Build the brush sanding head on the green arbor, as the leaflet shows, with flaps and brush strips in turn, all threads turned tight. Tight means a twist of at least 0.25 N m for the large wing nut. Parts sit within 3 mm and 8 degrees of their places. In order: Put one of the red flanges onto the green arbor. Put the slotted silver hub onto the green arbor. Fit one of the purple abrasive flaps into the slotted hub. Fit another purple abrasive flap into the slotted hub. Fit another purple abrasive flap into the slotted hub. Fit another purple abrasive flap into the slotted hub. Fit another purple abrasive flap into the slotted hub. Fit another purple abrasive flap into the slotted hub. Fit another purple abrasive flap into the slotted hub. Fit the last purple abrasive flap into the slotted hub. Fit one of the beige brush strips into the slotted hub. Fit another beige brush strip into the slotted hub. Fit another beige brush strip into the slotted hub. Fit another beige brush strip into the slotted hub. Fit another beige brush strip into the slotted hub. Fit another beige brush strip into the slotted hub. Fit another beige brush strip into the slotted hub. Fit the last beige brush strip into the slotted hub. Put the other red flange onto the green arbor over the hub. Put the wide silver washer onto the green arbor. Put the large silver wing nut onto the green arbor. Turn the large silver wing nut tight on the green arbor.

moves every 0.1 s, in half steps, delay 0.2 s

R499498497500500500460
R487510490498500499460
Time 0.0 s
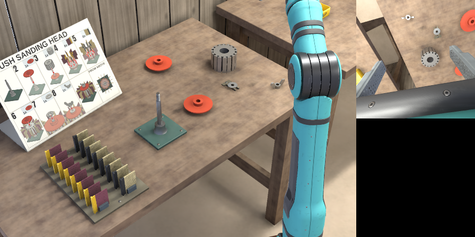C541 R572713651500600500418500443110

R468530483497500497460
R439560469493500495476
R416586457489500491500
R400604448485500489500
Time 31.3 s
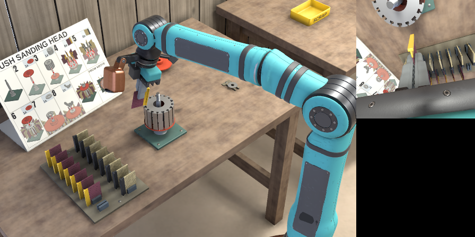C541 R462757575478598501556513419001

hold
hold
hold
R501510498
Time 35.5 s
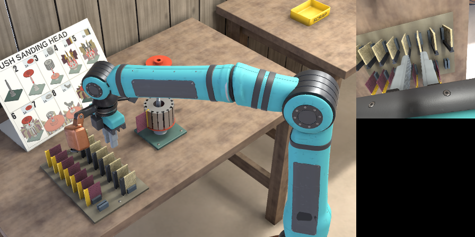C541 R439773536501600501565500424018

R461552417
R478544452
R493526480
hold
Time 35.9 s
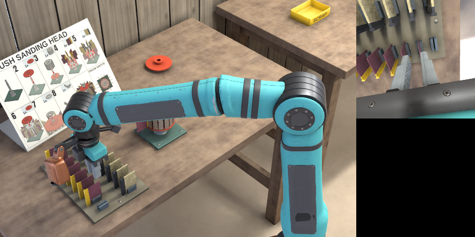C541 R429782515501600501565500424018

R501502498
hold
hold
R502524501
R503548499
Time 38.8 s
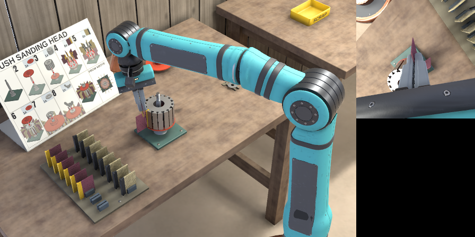C541 R466758564514598486402512484001

hold
R507508509501502498500
hold
hold
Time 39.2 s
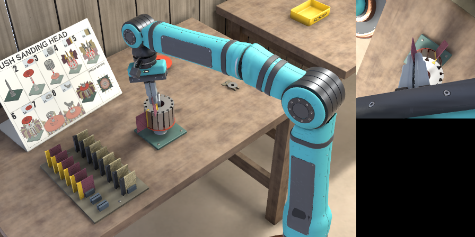C541 R472761572512598481401513507001

hold
hold
R503510499
R502520501502502501500
R499522502504502502500
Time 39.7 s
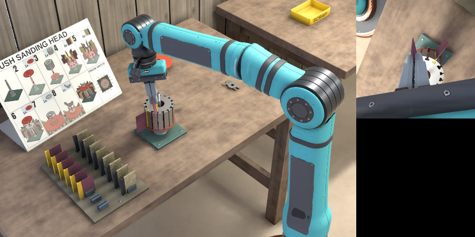C541 R472761573513597481401514506001

R499514502507502505500
R503510497516500513500
R507510492525500519500
R507510492524500516500
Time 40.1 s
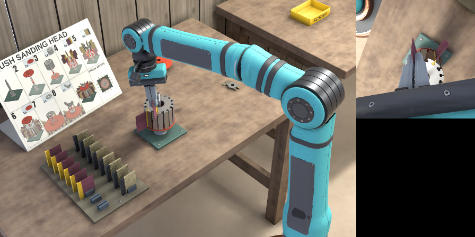C541 R472765573511598484401513507001

hold
R503502499505500504500
hold
R503498499
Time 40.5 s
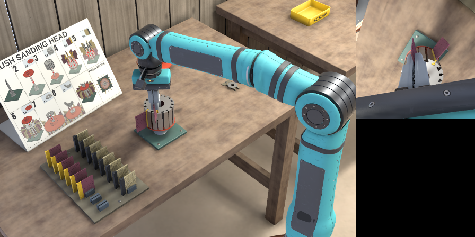C541 R473766572504600495400504508001

hold
R503508499504500502500
R506526496508500506500
R507550494512500507500
R507570494
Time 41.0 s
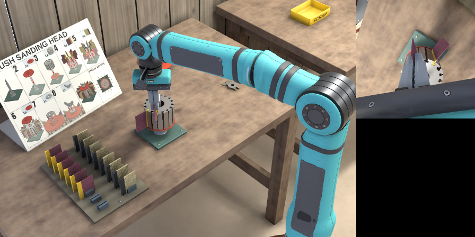C541 R473766572503600495400503508001

R506574496506498502500
R503562497
R503540499
R503522499
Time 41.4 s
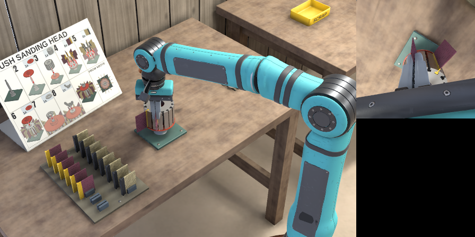C541 R473777571500600500400500508001

R503508499500500500513
hold
hold
R501498498
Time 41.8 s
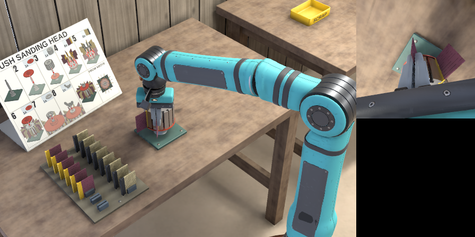C541 R473782571500600500400500508011

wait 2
R503464499
R500432496500494500500
R484398481500468500500
R460392460500434500500
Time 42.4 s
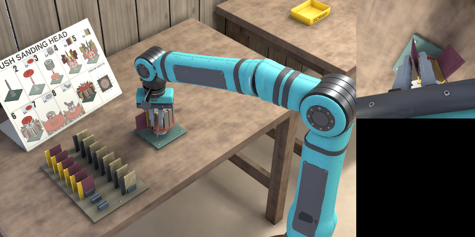C541 R473782571500600500400500508014

R428412427500396500500
R404440402500370500504
R385474384498356499500
R380498377498350499500
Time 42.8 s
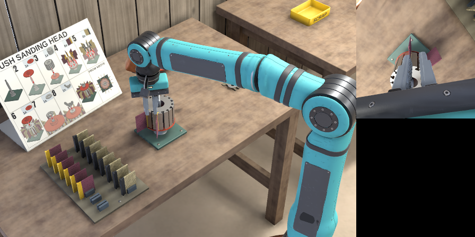C541 R468765566500600501402500478014

R377518374497350501500
R378532375497350501500
R380548377497350501500
R384564381497352501500
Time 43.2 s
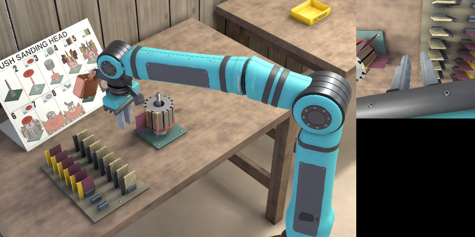C541 R449763547501600501452501413018

R396580395497364501500
R415588411497382501500
R446582441497420501500
R472566469497456501500
